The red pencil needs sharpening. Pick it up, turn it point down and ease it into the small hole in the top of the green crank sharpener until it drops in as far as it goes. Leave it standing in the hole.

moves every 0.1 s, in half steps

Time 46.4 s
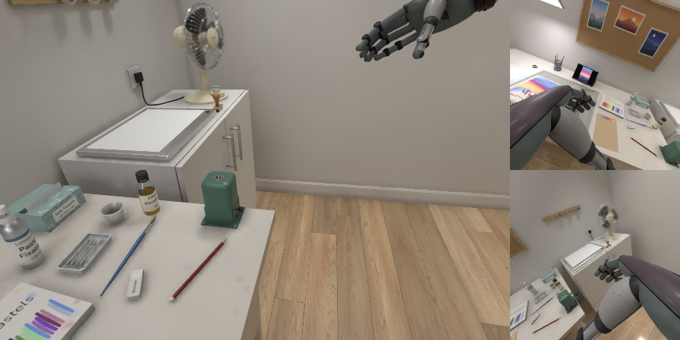C530 R561523396428561467461504592114t515476637i521609641m504609641r487610636l472611618e650457315 L502532251479560577596496529114t515524637i521391641m504391641r487390636l472389618e614456192

R502498499 L502500499
Rm500498500
Ri498500500m500476498r500488501l500497502
Ri496500500m501444479r501451491l498472508
Ri495500500m502435453r502430464l501433494
Ri496500500m502458448r503443438l505426459
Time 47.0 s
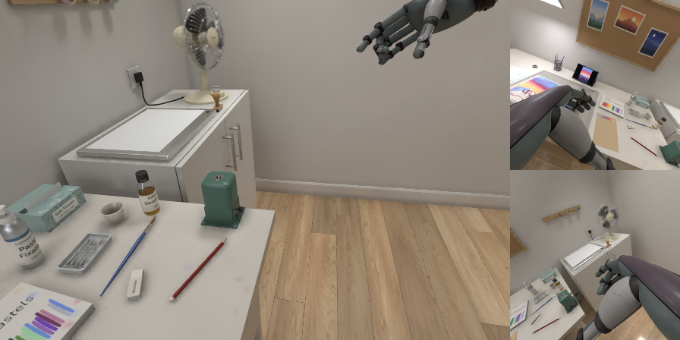C530 R562523396428561467461504592090t515475637i517609641m505551616r489557623l471573625e650457315 L503532251479560577596496529114t515524637i521391641m504391641r487390636l472389618e615456192

Rm502484465r502474453l506459441
Rl504490458
Rm500499495r501500492l502501484
Rt500501500i500499500r500501494l501501494
R495502493t500511502i500488500
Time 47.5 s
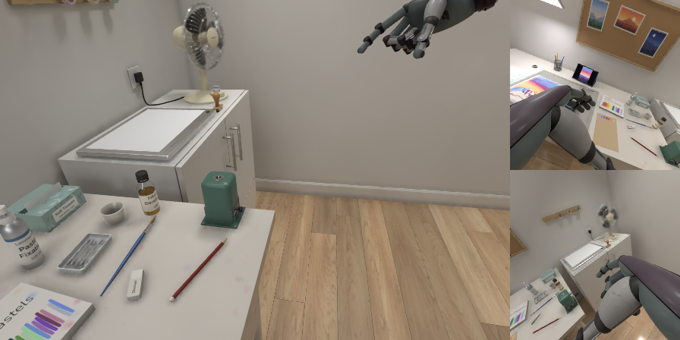C530 R562523396428561467461504592082t515475637i515609641m506535580r491532572l478531565e650457315 L503532251479560577596496529114t515524637i521391641m504391641r487390636l472389618e615456192

R487506485504500499500t500514502i500488500
R468516468509500499500t500515502i500488500
R446528450513502498500i500488500
R424542433518502497500i500488499
R409552422522502497500i500488493
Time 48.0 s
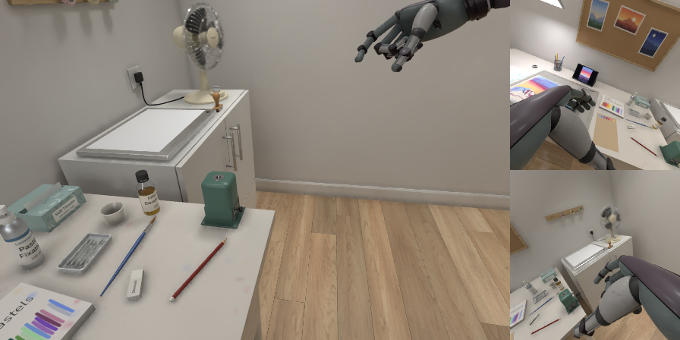C530 R554527390429564471462499592052t515494642i515588640m506535580r491532570l478532563e651457313 L503532251479560577596496529114t515524637i521391641m504391641r487390636l472389618e615456192

R410554426522500497500t500504497i500488485
R420548437519500496500t500508495i500489484
R433542449515500497500t500511489i500489491
R440536456513500498500t500511485i501489497
R448532460513500498500t499511487i501488500
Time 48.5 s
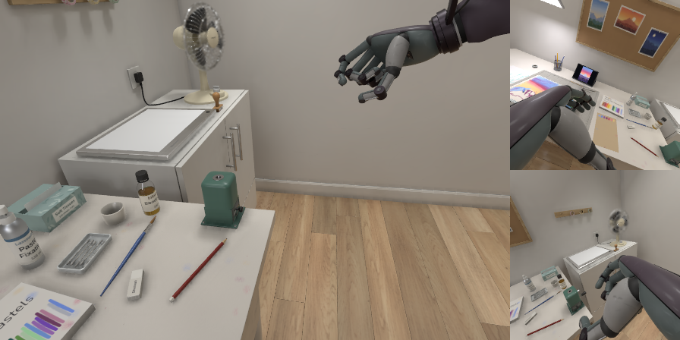C530 R539536378430568479462488592030t516507629i515567623m506535580r491532570l478532563e651458319 L502532251479560577596496529114t515524637i521391641m504391641r487390636l472389618e615456192

R454530466510500498500t499511493i501489500
R460528470510500498500t500512498i500495500
R460526474509500499500t501511499i500497499
R460524474509500499500t501509500
R456528472510500498500t501506500i500498500
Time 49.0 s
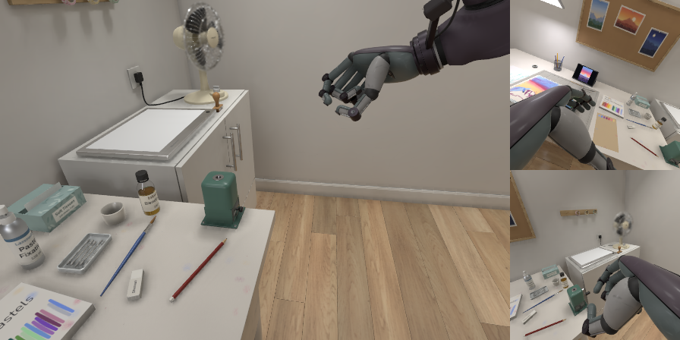C530 R530543372431571484461482590007t516524622i516558623m506535580r491532570l478532563e649461330 L503532251479560577596496529114t515524637i521391641m504391641r487390636l472389618e615456192

R435542462515498497500t500498499i501493498m500500499r500500498l500500499
R414556453521496495500t501500500i500499500m500500501r501500500
R395568444524496496500t500503499i501495498m500501500r500500499l500500499
R389574441525494495500t501510497i502491495m500501497r500501497l500500497
R385578443525494495500t500501500i500501500m500501501r500500501l500500501
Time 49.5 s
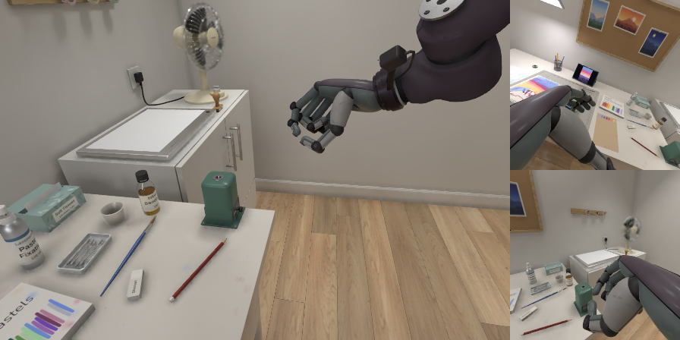C530 R513554364434575492458473587000t516530620i518551620m507535578r491532568l478532561e628461335 L502532251479560577596496529114t515524637i521391641m504391641r487390636l472389618e615456192

R386580448527492493500m500500502r500500502
R387582449527492493500l500500502 L502498499
R388584451527490493500i499502501
R388588454529488492500
R389590455529486492500
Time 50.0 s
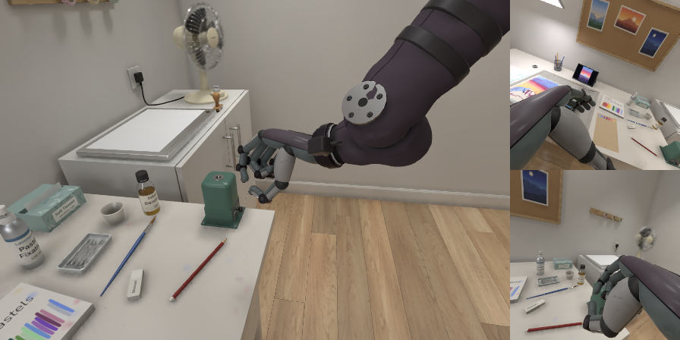C530 R491571355438579502451460577003t516528622i516556623m507535580r491532570l478532563e595468332 L502532251479560577596496529114t515524637i521391641m504391641r487390636l472389618e615456192

R391592459530484491500
R392592460530482491500
R398592461532478490500
R406588463530478491500
R426574471526478492500
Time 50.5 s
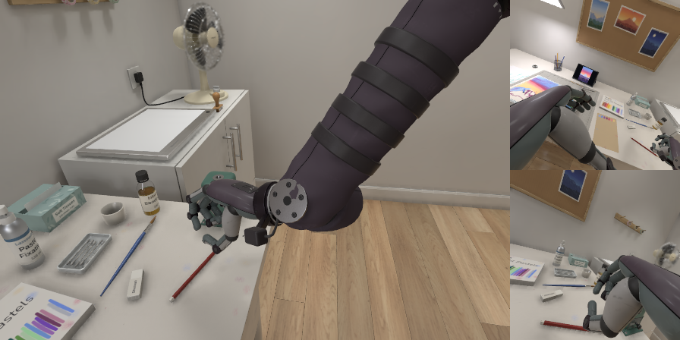C530 R470589348443581511439449561003t516528622i516556623m507535580r491532570l478532563e570484325 L502532251479560577596496529114t515524637i521391641m504391641r487390636l472389618e615456192

R448554478521482495500
R470530489
R487514495507494500500
hold
hold
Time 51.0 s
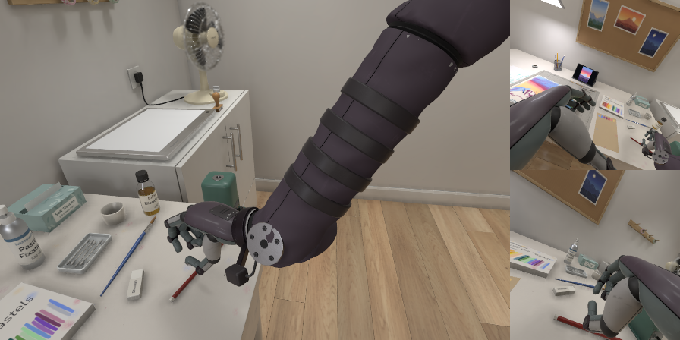C530 R463597345444582514433445551003t516528622i516556623m507535580r491532570l478532563e563492322 L502532251479560577596496529114t515524637i521391641m504391641r487390636l472389618e615456192

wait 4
R503496501
hold
hold
hold
R503498501499500498500
R503504501497498492500
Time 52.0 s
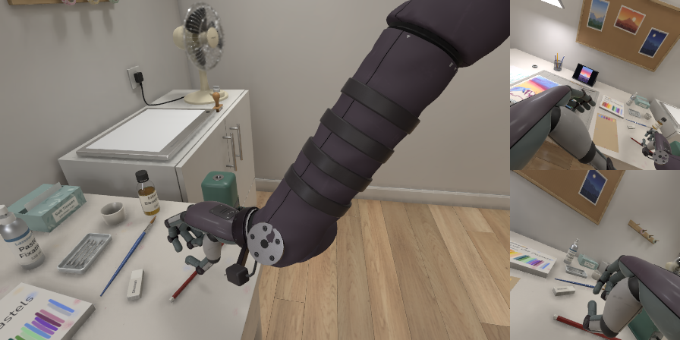C530 R463597345444582514433446551003t516528622i516556623m507535580r491532570l478532563e563491323 L502532251479560577596496529114t515524637i521391641m504391641r487390636l472389618e615456192

R501512502493498486500
R498524504486496476500
R496532505483494468500
R497538507478492462500
R496542505476490458500
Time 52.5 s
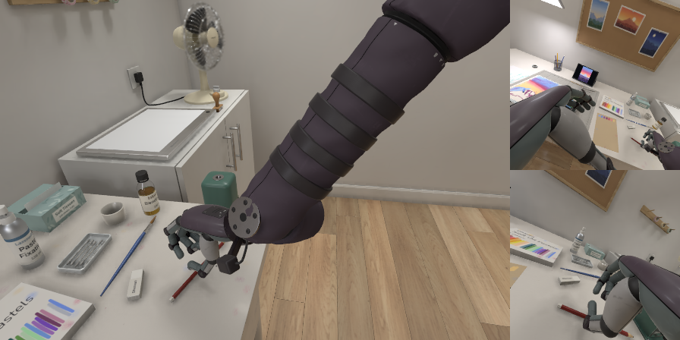C530 R463602346458591505424462553003t516528622i516557623m507535580r491532570l478532563e563492322 L502532251479560577596496529114t515524637i521391641m504391641r487390636l472389618e615456192

R496542505476490458500
R493538500477490463500
R492528498481492472500
R492518496486494480500
R496516498
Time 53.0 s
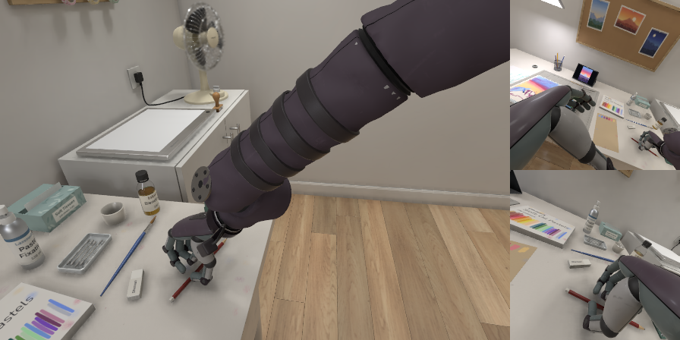C530 R463611345480597489415489552003t516528622i516557623m507535580r491532570l478532563e555500307 L502532251479560577596496529114t515524637i521391641m504391641r487390636l472389618e615456192

R500518500
hold
hold
R503502501
Rt501505500i501495500
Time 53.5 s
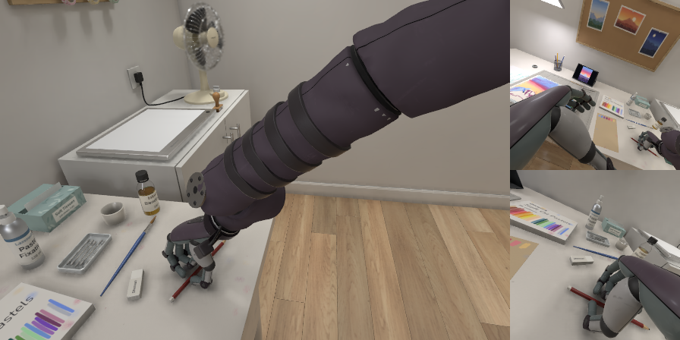C530 R463613345483598488415491551003t516528621i516556623m507535580r491532570l478532563e553502305 L502532251479560577596496529114t515524637i521391641m504391641r487390636l472389618e615456192

hold
Ri500495500
Ri500495500
Ri501495500
Rt500502500i500499499
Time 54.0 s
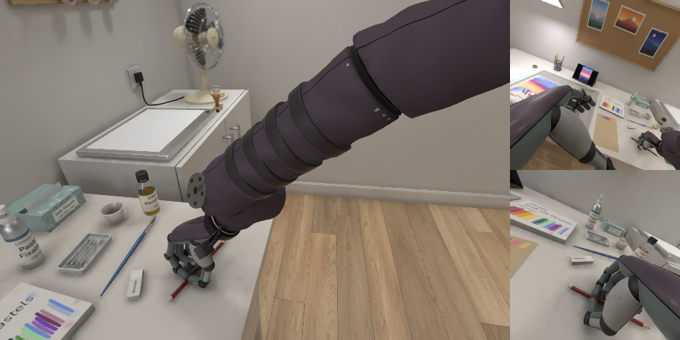C530 R463613345483598488415491551000t517532622i517550624m507535580r491532570l478532563e553502305 L502532251479560577596496529114t515524637i521391641m504391641r487390636l472389618e615456192

Rt499499499i500498498r500500499l500500499
Rt499501498i500496497m500500497r500500497l500501497
Rt500501499i501496498m500500496r500500496
R502492499t500503500m500500496r500500496l500500497
R502484499t501504500i501496499m500500496r500501496l500501497
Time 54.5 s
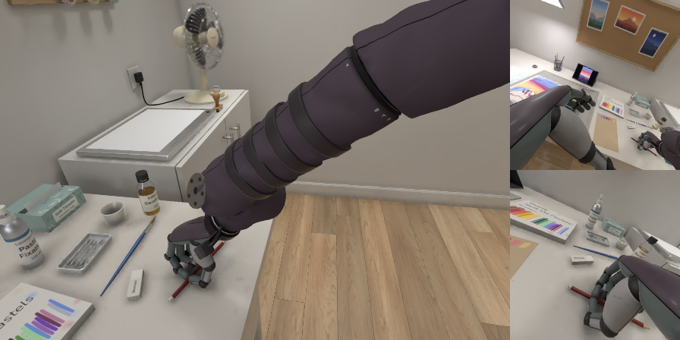C530 R463613345483598488415492551000t517532621i518549623m507535575r491533566l478532559e553502305 L502532251479560577596496529114t515524637i521391641m504391641r487390636l472389618e615456192

R502474499t501505499i501495498m500500496r500501496l500501497
R501466502t500503499i500496498m500500496r500501497l500501497
R501454502t500502499i500498499m500500497r500501497l500501497
R500446500m500501498r500501499l500500499
R502442499m500501500
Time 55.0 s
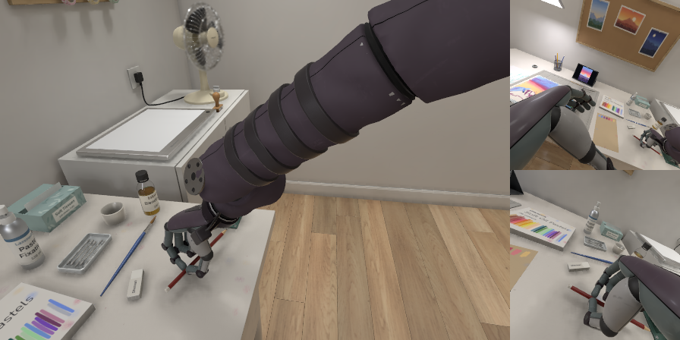C530 R463605345483598488415491551000t517532621i517549623m507536570r491534561l478534555e555499302 L502532251479560577596496529114t515524637i521391641m504391641r487390636l472389618e615456192

R502446499r500500501
R503460501
hold
hold
hold
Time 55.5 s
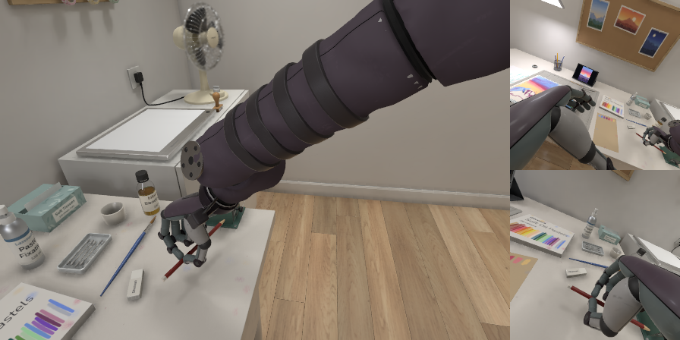C530 R463600345483598488415492551000t517532621i517549623m507536571r491534562l478534555e557496299 L502532251479560577596496529114t515524637i521391641m504391641r487390636l472389618e615456192

hold
R502484503497500502500
R503466505490500507500m500500502r500500501l500500501
R508440512481502515500
R510418518474504523500
R513400525468506527500e569430610
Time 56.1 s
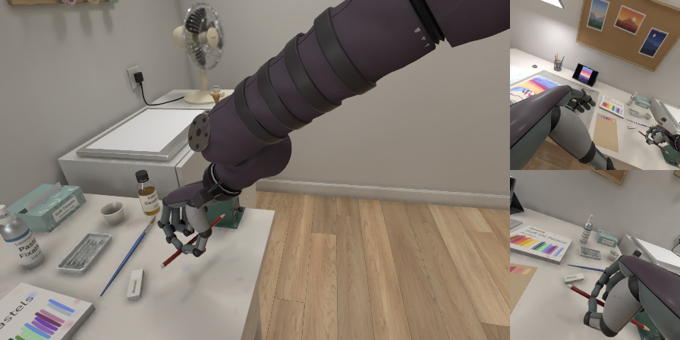C530 R463592346477595481416490553000t517532621i517549623m507536572r491534563l478534556e561490307 L502532251479560577596496529114t515524637i521391641m504391641r487390636l472389618e615456192

R514392531463506531500e576438617
R513392537461506532500e580450619
R515396543461506535500e579462618
R516402547461508535500e575476608
R518408551461508535500e569486596
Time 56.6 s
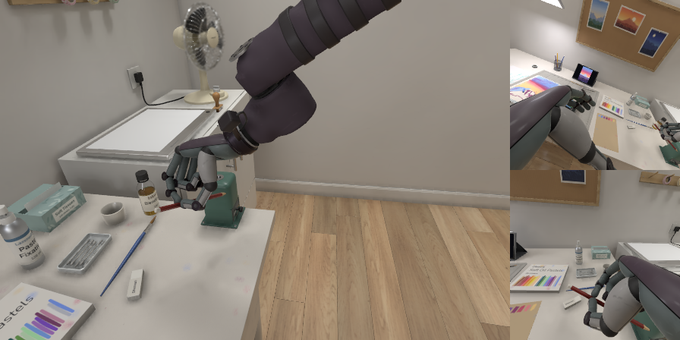C530 R465572352456581460421487560000t517532621i517549623m507536572r491534563l478534556e577480330 L502532251479560577596496529114t515524637i521391641m504391641r487390636l472389618e615456192

R519416555461506535500
R519424560461506535500
R519434562461506535500
R520440564461506535500
R520448564461508535500
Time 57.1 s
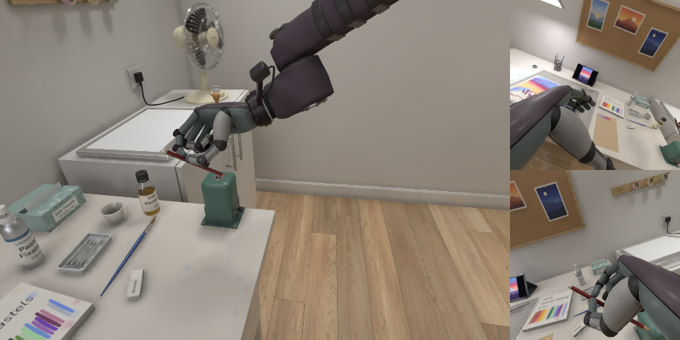C530 R467556363439556444427487567000t517532621i517549623m507536572r491534563l478534556e586480344 L502532251479560577596496529114t515524637i521391641m504391641r487390636l472389618e615456192

R521456566461508535500
R521466566461508535500
R520474567461506535500
R518482565461506535500
R520492564461506535500
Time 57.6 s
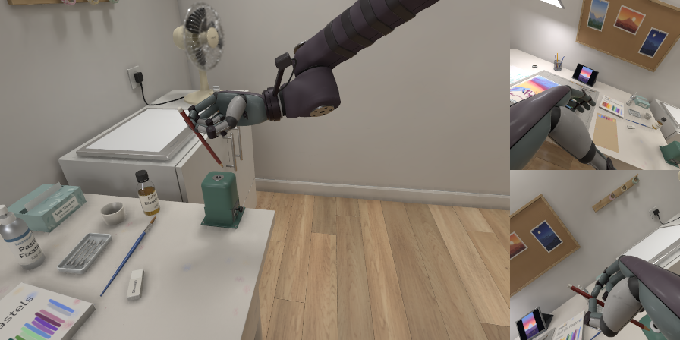C530 R470548375426524437433490574000t517532621i517549623m507536572r491534563l478534556e589486354 L502532251479560577596496529114t515524637i521391641m504391641r487390636l472389618e615456192

R519500562461508535500
R518508561462508533500
R516514555463508531500
R514518549466506528500
R512518538473506524500
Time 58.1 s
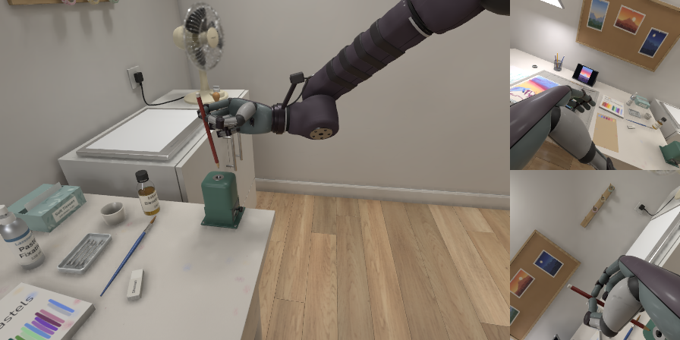C530 R472548387422492438439496579000t517532621i517549623m507536572r491534563l478534556e587497363 L502532251479560577596496529114t515524637i521391641m504391641r487390636l472389618e615456192

R509514528479504519500
hold
R503502505
hold
hold
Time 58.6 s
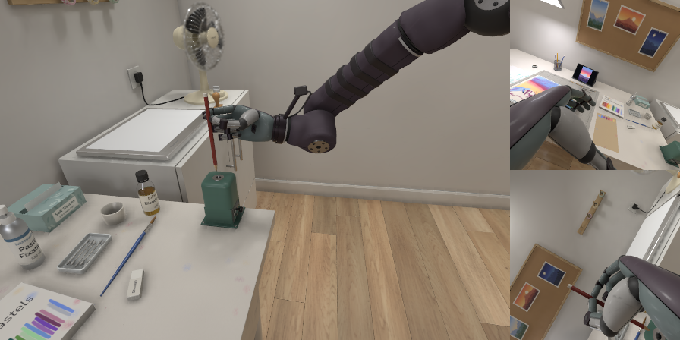C530 R473549391422480441440498580000t517532621i517549623m507536572r491534563l478534556e586503367 L502532251479560577596496529114t515524637i521391641m504391641r487390636l472389618e615456192

hold
hold
hold
R501496494
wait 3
R501498497
